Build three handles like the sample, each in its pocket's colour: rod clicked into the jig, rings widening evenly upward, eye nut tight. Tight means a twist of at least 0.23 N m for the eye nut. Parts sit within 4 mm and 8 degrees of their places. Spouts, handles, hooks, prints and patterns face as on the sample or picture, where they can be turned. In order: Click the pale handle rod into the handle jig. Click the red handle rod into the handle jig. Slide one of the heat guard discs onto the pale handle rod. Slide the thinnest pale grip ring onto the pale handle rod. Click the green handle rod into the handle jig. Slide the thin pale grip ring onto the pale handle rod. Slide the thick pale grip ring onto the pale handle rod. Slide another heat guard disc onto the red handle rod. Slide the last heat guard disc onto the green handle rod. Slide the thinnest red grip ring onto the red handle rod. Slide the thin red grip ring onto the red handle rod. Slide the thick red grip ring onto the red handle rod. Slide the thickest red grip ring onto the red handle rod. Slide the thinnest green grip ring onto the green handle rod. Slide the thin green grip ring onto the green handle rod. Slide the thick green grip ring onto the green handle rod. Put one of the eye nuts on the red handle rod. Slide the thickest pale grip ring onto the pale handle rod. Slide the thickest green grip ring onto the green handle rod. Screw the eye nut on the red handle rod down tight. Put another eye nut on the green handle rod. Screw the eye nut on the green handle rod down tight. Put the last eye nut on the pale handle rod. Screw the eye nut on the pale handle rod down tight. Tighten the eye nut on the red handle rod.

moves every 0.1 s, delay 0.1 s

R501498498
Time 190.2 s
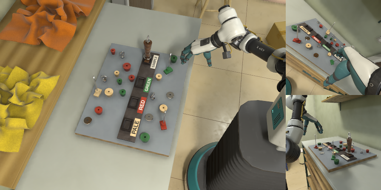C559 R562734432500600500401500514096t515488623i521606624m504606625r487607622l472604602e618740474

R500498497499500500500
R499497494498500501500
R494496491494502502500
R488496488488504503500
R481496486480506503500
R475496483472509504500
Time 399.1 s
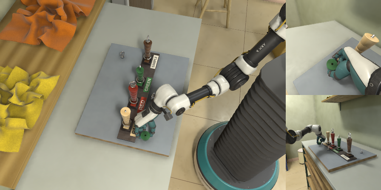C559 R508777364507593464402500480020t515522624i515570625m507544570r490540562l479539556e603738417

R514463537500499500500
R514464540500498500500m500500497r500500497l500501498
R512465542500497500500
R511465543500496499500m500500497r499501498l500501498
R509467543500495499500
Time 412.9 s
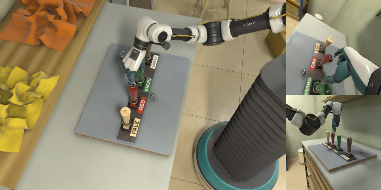C559 R497739417500600500446500416055t515500624i517597625m506544574r490540566l479539559e580718458

R514498509501497500500i497497500
R517498503500497501500i498494501
R516498496500497500500i500492501
R514498489500496500500i502491502
R507499484500495500500i502493501
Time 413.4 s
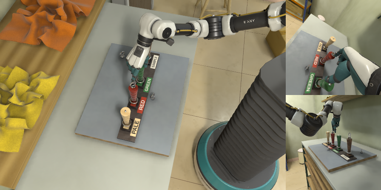C559 R501739420500600500450500414054t515500624i512594625m506544574r490540566l479539559e583717466

R500499482500495500500i502498500
R491499485500496499500i502501500
R486499491500496500500i502505500
R486499496500496500500i501507500
R489499500500497500500i500508499
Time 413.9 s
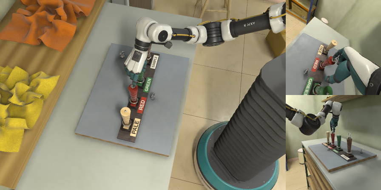C559 R499739414500600500456500410050t515500624i517588626m506544574r490540566l479539559e580717457

R493498502500497500500i499507499
R496498501500497501500i498507499
R500495496i498507499
R502491491i497506499
R503485490501500500500i498502499
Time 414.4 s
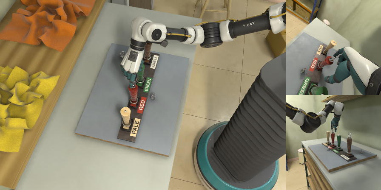C559 R496738414499600500461499408055t515500624i516596625m506544574r490540566l479539559e577715454

R503481493i499498500
R503485497i500497500
R503492499i500497501
hold
hold
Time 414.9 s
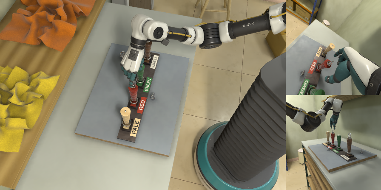C559 R497733412500600501461500408054t515500624i515594625m506544574r490540566l479539559e576714451

hold
R502498499500497501500t500506497i500493494
R502497499501494502500t501512490i500490489
R501498497501489504500t500514484i501488483
R500501495501485505500t501511486i502490487
R500503493501482506500t499505496i500498498
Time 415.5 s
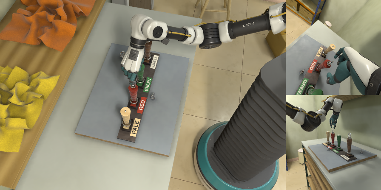C559 R496733411497600501468500405035t516512614i515581614m506544574r490540566l479539559e575713451

R499504492501482507500t500502499i500499500m500500499r500500499l500500499
R499505492501482507500t500503498i500498498m499500500r500501500l501500500
R499505492501482507500t501502497i501498497m500500501r500501500
R499505491500481507500i500497499m500500501r500500501l500500501
R499504492500481507500i500498500m501500500r500499500
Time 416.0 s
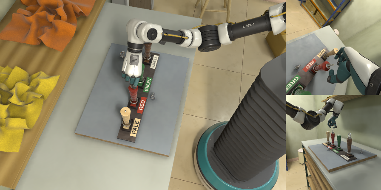C559 R495736408485599500499500400025t516520607i516575607m506543574r490541566l479539559e573712445

R499504493499482506500t500503500i501496499m500500497r500500498l500500498
R500504494499484506500t500502500i500499500m500500499r500500499l501500500
R501503497499487505500t500501500i500498500
R502501499499491503500i500500501m500500501r500500501l500500501
Rm500500501
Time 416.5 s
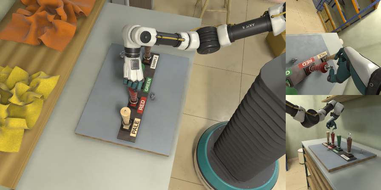C559 R493739404476597493529500404021t516522606i517572607m506543573r490540565l479539559e571709441

R502499500500499501500i500501500
hold
hold
R501497500500500500500
hold
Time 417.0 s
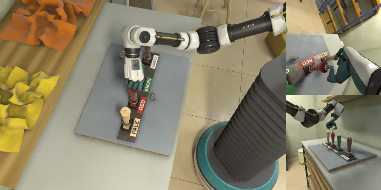C559 R493740404475596491532500405022t516521606i517573608m506543574r490540566l479539560e571709441

hold
hold
R502501499500502500500
R502503499501505499500
R501504498501507498500
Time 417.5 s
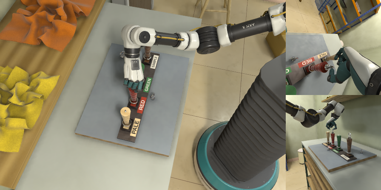C559 R493740404475597492531500405022t516521606i517573608m506543574r490540566l479539560e571709441

R501504498500507499500
R502506496500505499500
R503506494
R503502490
R504500489
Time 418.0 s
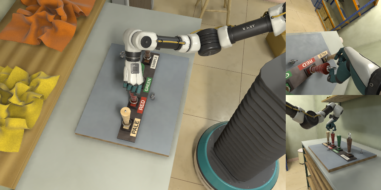C559 R493743402477597495523500403022t516521606i517573608m506543574r490540566l479539560e572712440

R503498490500502500500
R503498491500504500500
R501497492500508499500
R499497494501513498500
R497497497501517497500t500501500
